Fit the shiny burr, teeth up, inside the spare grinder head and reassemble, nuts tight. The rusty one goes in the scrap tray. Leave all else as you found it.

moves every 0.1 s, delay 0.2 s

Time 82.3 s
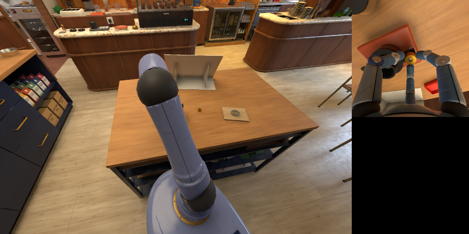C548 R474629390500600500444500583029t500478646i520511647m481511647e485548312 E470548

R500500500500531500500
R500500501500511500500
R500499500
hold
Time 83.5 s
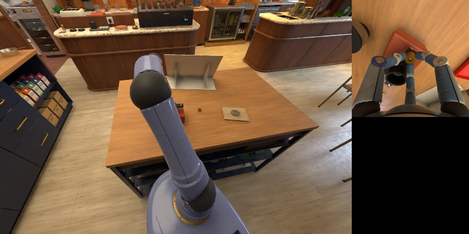C548 R474629390499600500481500598021t500481647i516510647m484509647e483548311 E470548

R500500500500455500500i489492494
R500500500500448500500
R500499499500446500500t500510496i487490493m512494494
R500499499500446500500t500511495i486489492m514493493
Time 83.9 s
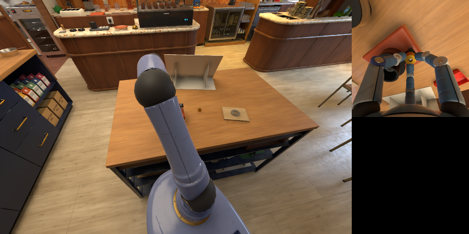C548 R474629390500600500429500571020t500482646i515510646m485508646e487547312 E470548

R500500499500446500500t500512495i485488491m515493492e506498501
R500500499500447500500
R500500499500446500500
R500500499500446500500
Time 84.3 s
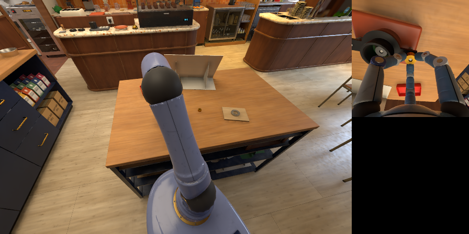C548 R474629390500600500400500508019t500482646i515510646m485508646e490547313 E470548

R500499499500446501500
R500499499500446501500
R500499500501446500500
R500499500501446500500
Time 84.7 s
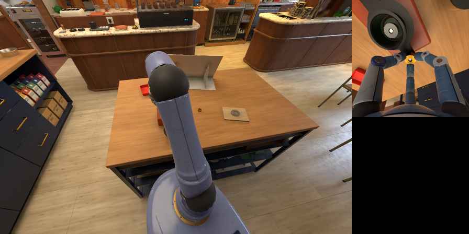C548 R473629390500600500432500427019t500482646i515509646m486509646e495546314 E470548

R500498500500450500500
R500499500500469500500e502500500
R500500500500489500500
Rt500510495i487492493m511493494
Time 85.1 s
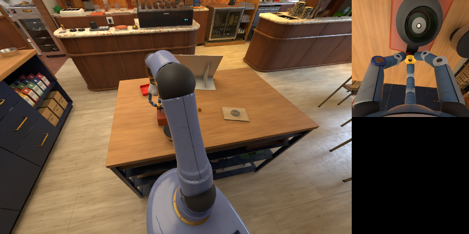C548 R473628390500600500492500400019t500482646i516508646m486509646e497545315 E470548

Rt500508496i489494495m508495496
R500498500
R500491500
R500482500
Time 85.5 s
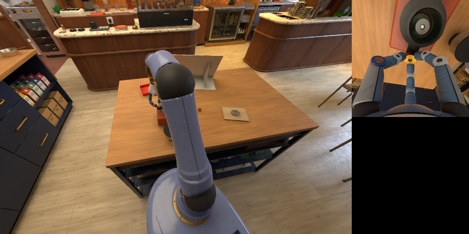C548 R473628390500600500493500400020t500481646i516509647m486509646e497545315 E470548

R499477499500501500500
R495478498500504500500
R486490494500511500500
R475505491500520500500
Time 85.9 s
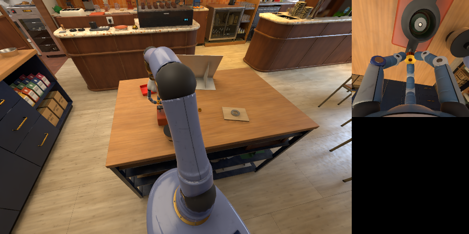C548 R473621390500600500492500400020t500481646i516509647m486509646e498545314 E470548

R464521487499527500500t500509496i488493494m509494495
R458532484499530500500t500511495i486492492m510493494
R457540484500532500500t500512494i485492491m512492493
R459546484500532500500i484491491m513491492
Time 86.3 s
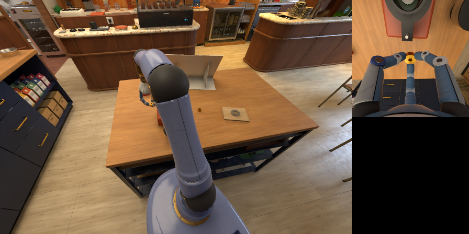C548 R461625385500600500461500408019t500482646i516509647m486509646e493545313 E470548

R465548486500531501500
R471547489500528501500e472515503
R481541493500520500500e477514503
R490532496501511500500
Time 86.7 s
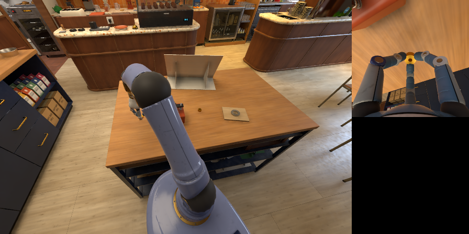C548 R445645379500600499424500435019t500482646i515509646m486508646e483550314 E470548

R498521499501505501500
R500513500
R500506500500500500500t500510495i487492493m510493494
Rt500508497i490494495m508495496
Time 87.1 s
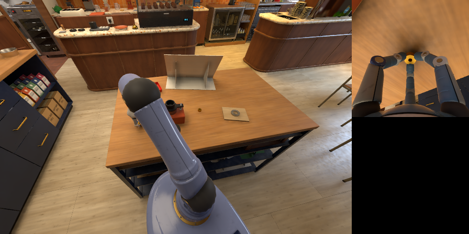C548 R441657378500600500415500447019t500482646i515509646m486508646e476555316 E470548

Rt500509496i489493494m509494495
hold
Rt500508497i491495496m508495496
Rt500503499i497498499m503498499
R500499500t500499500i501500500m499500500
Rt500499500i501501500m499501500
R500497500t500498500i501501500m498501500
R500489500t500498500i502501500m498501500
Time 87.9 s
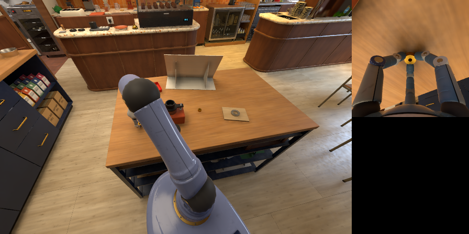C548 R441658378500600500415500447023t500480646i517510647m484509646e475556316 E470548

R500479500t500494500i506503500m495503500
R503464501500503500500t500489500i510506500m490506500
R507452502500507500500t500484500i514508500m486509500
R518446505500515500500t500484500i515509500m485509500
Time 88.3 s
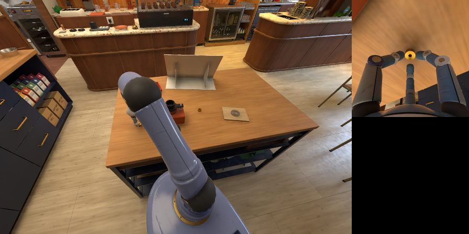C548 R441652378500600500415500448030t500476646i520511647m481511646e477554315 E470548

R529447509500522500500
R540453512499527500500t500495500
R549461514499529500500i502501500m497502500
R555471516499529499500
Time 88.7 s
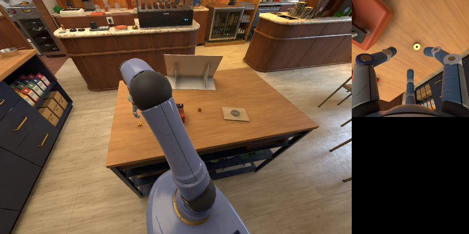C548 R450629381499600501404500470065t500459646i535520647m466520646e484547310 E470548

R559479518499529499500
R560488518499529499500e511499504
R556497516500526499500
R543505512500520499500
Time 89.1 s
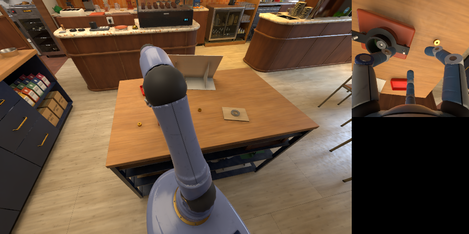C548 R474618387499600500401499514068t500458647i536521647m464521646e492544309 E470548

R528509508500513500500
R514507504500506500500
hold
hold
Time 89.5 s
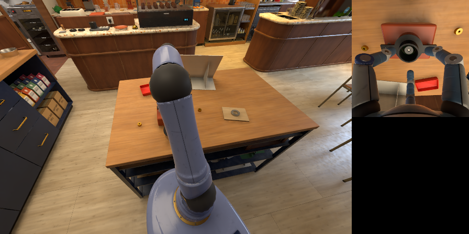C548 R490620392499600500408499539068t500458647i536521647m464521646e495544312 E470548

hold
R500508500
R499517500500499499500
R499519500
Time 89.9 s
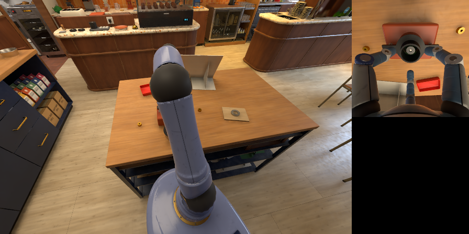C548 R490621392500600500408500539068t500458647i536521647m464521646e495544312 E470548

R500515500
R501509500
hold
hold
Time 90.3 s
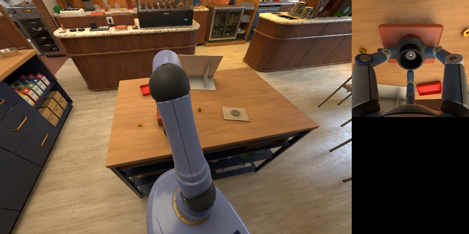C548 R490628392500600500408500538068t500458647i536521647m464521646e494545313 E470548

hold
Rt500505500i495497500m504497500
Rt500511500i490494500m509494500
Rt500503500i497498500m503498500
Rt500508498i490494497m510494498
Rt500512496i483490494m516491495
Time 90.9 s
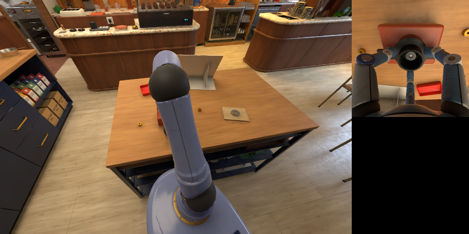C548 R490628392500600500408500538059t500463647i532519647m467519646e494545313 E470548

Rt500516494i479488491m520489492
Rt500515495
hold
Rt500514496
hold
Ri481489492
R500494500
R500485500
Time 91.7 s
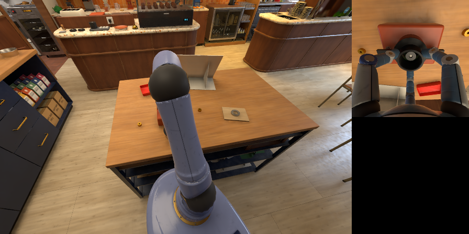C548 R490628392500600500408500538050t500467646i529517646m472516646e494545313 E470548

R499476500
R498471500
R487473501
R470479503
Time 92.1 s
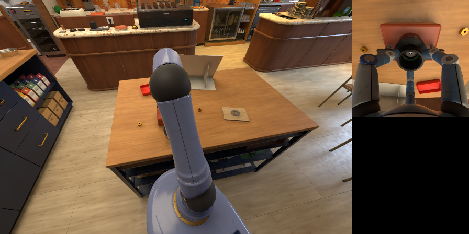C548 R490623392500600500408500538050t500467646i529517646m472516646e495545312 E470548

R452487506
R440495508
R435504508
R433514507
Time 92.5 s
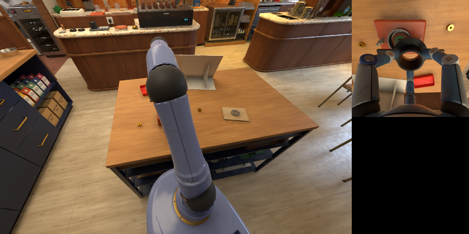C548 R475613394501600500408501538050t500467646i529517646m472516646e489548315 E470548

R441527506e469527515
R451542506500501501500
R465553504
R480558503
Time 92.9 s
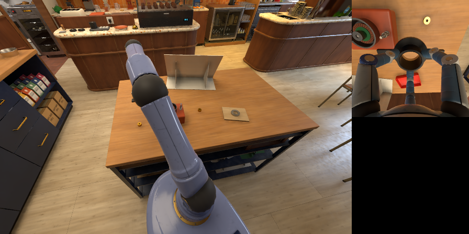C548 R449622397501600499408501539050t500467646i529517646m472516646e476560322 E470548

R491553501
R498540500
R500527500501500501500
R501518500
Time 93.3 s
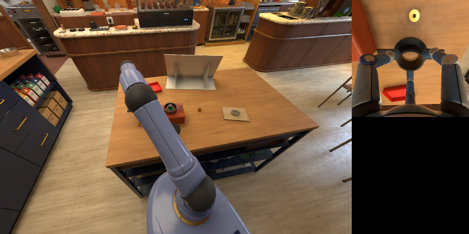C548 R441643398501600499408501539050t500467646i529517646m472516646e471566325 E470548

R501510500
R501503500i481488492m519492493
hold
hold
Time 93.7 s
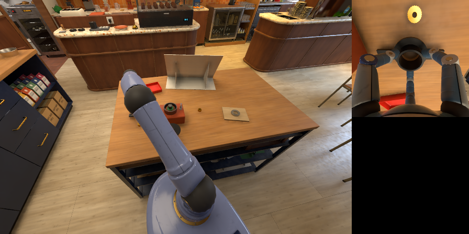C548 R440652398500600500408500539050t500467646i529517646m472516645e470568326 E470548

Rt500507498i490494497m509495497
R501500500t500499500i499500500m500499500
R501499500i500501500m499500500
R500497500t500498500i501501500m499500500
R500489500t500498500i501501500m499501500
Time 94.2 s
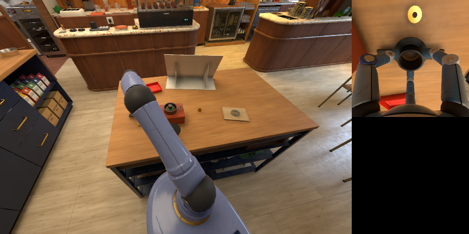C548 R440651398500600500408500539053t500466646i530518646m471517646e470567326 E470548

R501478500t500497500i502501500m498501500
R504464500500503500500t500492500i507504500m492505500
R509453499500508500500t500486500i512506500m487508500
R522449497500517500500t500484500i514508500m485509500e511481488
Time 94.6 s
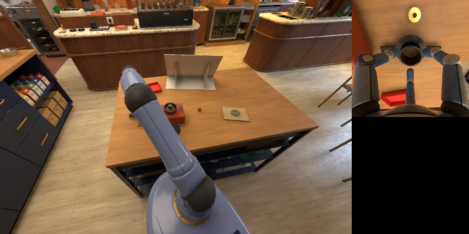C548 R441645398500600500408500539057t500463646i532519646m469518646e471566325 E470548

R537451496500526500500e515477485
R549461494499532500500m494504500e519476484
R557472493499535499500t500498501
R562482493499536499500
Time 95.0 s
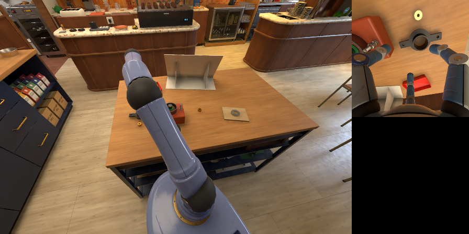C548 R452624397500600501423499564090t500447646i546527647m454526646e476558320 E470548

R563490493500535499500i501500500
R560501493500532500500
R550509494499528500500
R532516496499518499500
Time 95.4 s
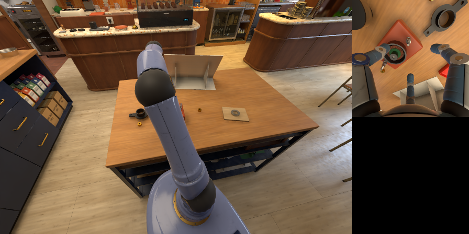C548 R481618393499600501471499596093t500445647i547527646m453528646e488547312 E470548

R515518498500508499500
R505512499500503499500
hold
R500501500
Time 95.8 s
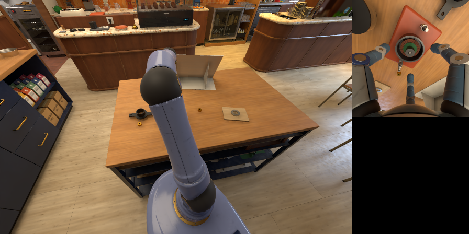C548 R490624392500600500488500599093t500445647i547527646m453528646e489546312 E470548

hold
R500501500
R500507500
R500515500
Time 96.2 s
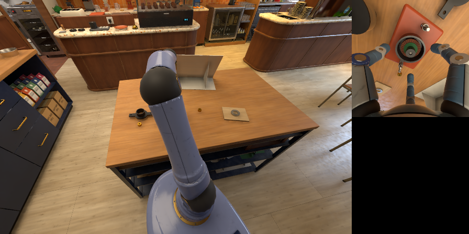C548 R490625392500600500488500599093t500445647i547527646m453528646e489546312 E470548

R500519500
R500520500
R501517500
R501513500
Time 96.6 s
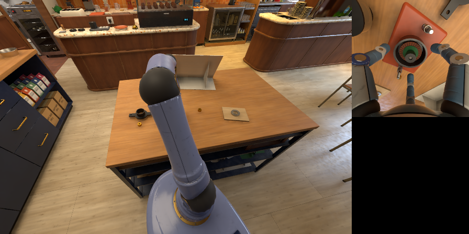C548 R490631392500600500488500599093t500445647i547527646m453528646e488547313 E470548

R500507500
hold
hold
hold
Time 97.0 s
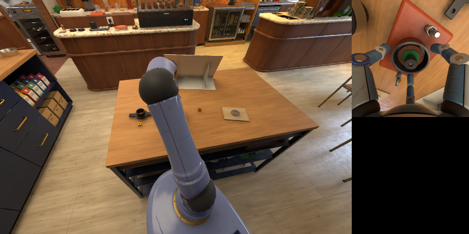C548 R490636392500600500488500599093t500445647i547527646m453528646e488548315 E470548

Rt500505499i495497500m505497500
Rt500511499i490494500m510494500
Rt500502500i496498500m504497500
Rt500506500i491495500m509495500
Rt500510499i487492498m512493498
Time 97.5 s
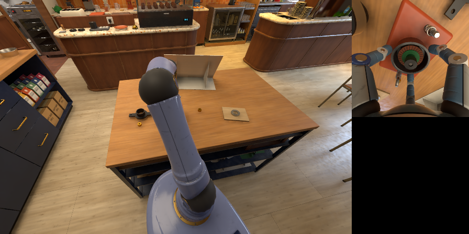C548 R490636392500600500488500599079t500452646i542524647m460524646e488548315 E470548

Rt500512498i485491497m514492497
hold
hold
R500491500m513493498e498500498
R500481500
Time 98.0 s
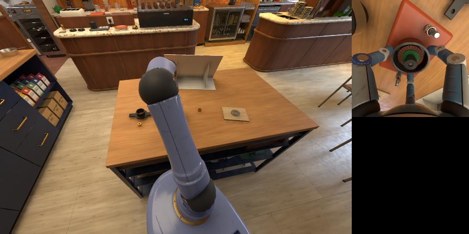C548 R490636392500600500488500599076t500453646i540523646m461522646e488548315 E470548

R500471500
R500465499
R496463496500503500500
R490466490500507500500
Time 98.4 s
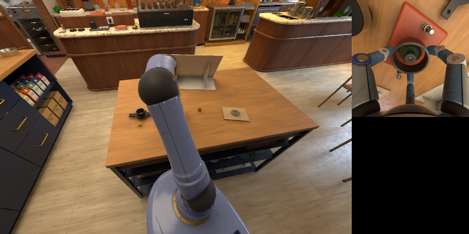C548 R490627392500600500488500599076t500453646i540523646m461522646e489546312 E470548

R480478480499514500500
R470491469499522500500
R462506462500528500500
R459517458500532500500
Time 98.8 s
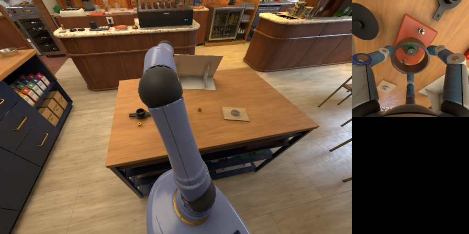C548 R486616387500600500499500600076t500453646i540523646m461522646e489543306 E470548

R460526459499533500500e491495474
R462530461499532500500e488499478
R463535463499533500500e486501482
R466539465500532501500e483504485
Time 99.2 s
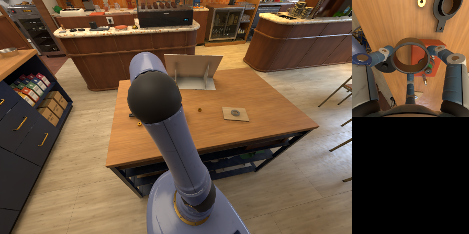C548 R469622371500600501543499590076t500453646i540523646m461522646e487540294 E470548

R472543470500530501500
R477545475500526500500
R485540484500518500500
R492532492500510501500
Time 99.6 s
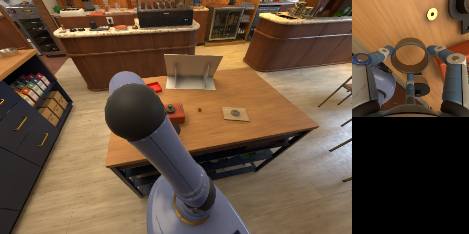C548 R455639356500600500579500561076t500453646i540523646m461522646e480542287 E470548

R498521498500504501500
R500513500
R500506500
hold
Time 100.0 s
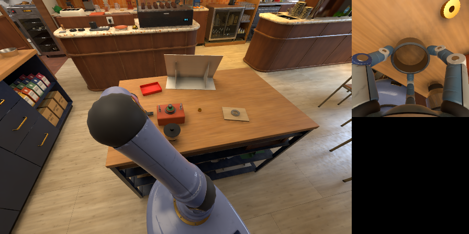C548 R450654352500600500589499546076t500453646i540523646m461522646e471546288 E470548

hold
Rt500505499i493496499m507496499
R500499500t500499500i500499500m500500501
R500498500i501500500m499501500
R500497500t500499500i501501500m499501500
R500495500t500498500i501501500m498501500
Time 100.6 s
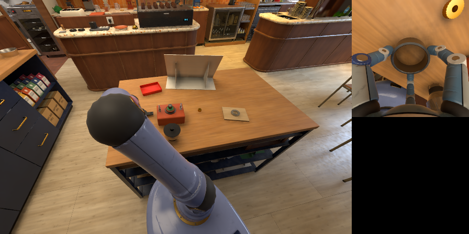C548 R450655352500600500589500546078t500452646i541523646m460523647e471546288 E470548

R500492500t500497500i502501500m498501500
R500488500t500493500i506503500m493504500
R500486500t500495500
R500488500
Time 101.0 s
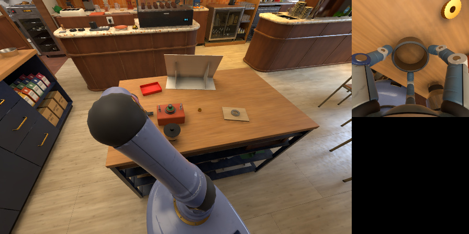C548 R450652351500600500589500546083t500449646i543525646m459524647e473545287 E470548

R501491500
hold
hold
hold
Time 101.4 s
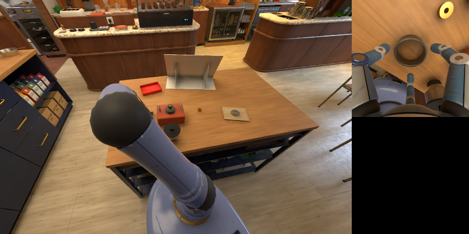C548 R450648352500600500589500546093t500445646i547527646m453527647e475544286 E470548

R501490501500504500500t500507500i495497500m505497500
R503479504500509500500t500512500i490495500m510494500
R511468511500517500500t500512500i489494500m510494500
R520462521500525500500t500512500i489494500m510494500
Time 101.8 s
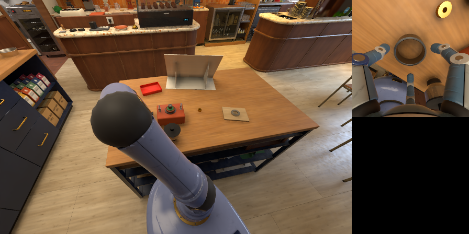C548 R451645352500600500591500542088t500448646i546526646m455526647e477543285 E470548

R529460530500531500500t500511500i490494500m510494500
R535463536499533500500t500511500i490494500m510494500
R540469541499534499500t500511500i490494500m510494500e491508520
R542474544500534499500t500511500i490494500m511494500e488512527
